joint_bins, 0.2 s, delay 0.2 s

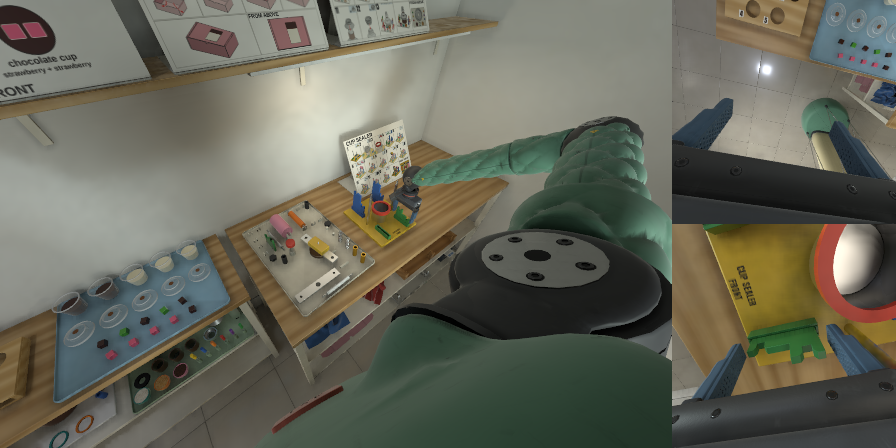R joints 60 85 -97 91 -93 53 97, 544 -766 63, -1 1 -100, 100 -1 -1, 92. L joints -8 109 13 104 109 -89 18, 626 633 594, 0 0 -100, 0 -100 0, 110. Torso joints 852. Base. Head -38 47. Camera 123 -50 831, 54 -42 -73, -61 -79 0

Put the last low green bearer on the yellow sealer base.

133 133 136 137 127 141 132 214 127 128 128 128 128 128 128 255 128 128 128 128 128 128
